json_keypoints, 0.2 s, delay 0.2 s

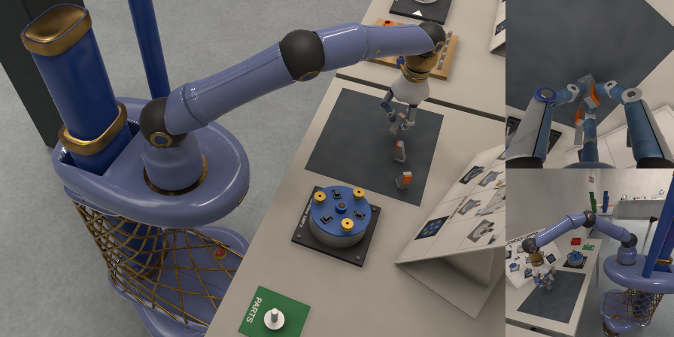R 527 369 926, -1 -1 -100, 100 1 -1, 17, tips 0 -16 146, 13 8 145, -15 10 146. Base. Camera 550 -569 1817, -27 56 -78, 91 42 -2
{"arm": {"points": [527.8, 370.1, 1046.2, 508.3, 368.8, 926.4, 545.0, 369.1, 926.1], "thumb": [0.0, -15.8, 146.0], "index": [13.1, 8.2, 145.1], "middle": [-14.7, 10.1, 145.7]}, "base": [0.0, 0.0, 0.000]}

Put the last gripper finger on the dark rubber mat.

{"arm": {"points": [529.0, 377.7, 1022.7, 518.1, 377.4, 902.7, 540.3, 377.6, 902.7], "thumb": [0.0, 4.7, 134.2], "index": [-8.9, -3.9, 131.1], "middle": [9.4, -6.8, 128.6]}, "base": [0.2, -0.1, 0.000]}
